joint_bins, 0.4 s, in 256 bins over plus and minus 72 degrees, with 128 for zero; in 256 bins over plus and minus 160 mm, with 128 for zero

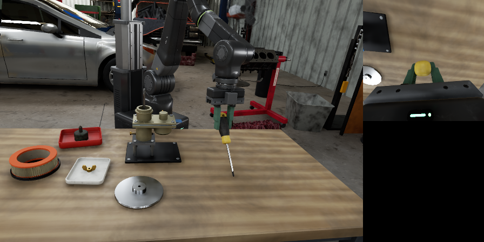R joints 12 28 88 -3 58 -159, 518 -178 125, 9 -7 -99, 53 85 -1, 32. Torso joints 385. Base. Camera 863 -846 439, -56 73 -39, 77 63 7

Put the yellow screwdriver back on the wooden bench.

126 134 143 132 116 128 66 128 128 128 128
